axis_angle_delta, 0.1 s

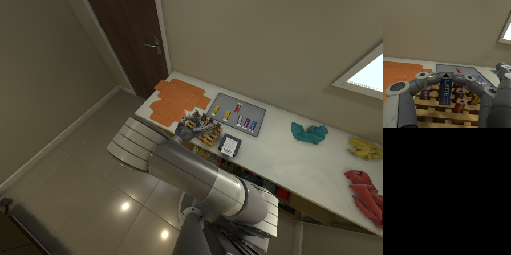R 415 335 998, 97 -22 -4, -22 -97 12, 23, tips 0 -26 158, 30 113 165, 0 20 160, -30 114 166. Base. Camera 0 185 1659, 45 20 -87, 41 -91 0

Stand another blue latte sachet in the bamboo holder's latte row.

position: 0.6 0.7 -2.7; rotation: -0.97 -0.06 0.25 2.8; gripper: 2.0; thumb: 0.0 0.1 0.0; index: 0.0 0.0 0.0; middle: 0.0 -0.2 0.0; ring: 0.0 0.0 0.0
base: 0.0 0.0 0.0
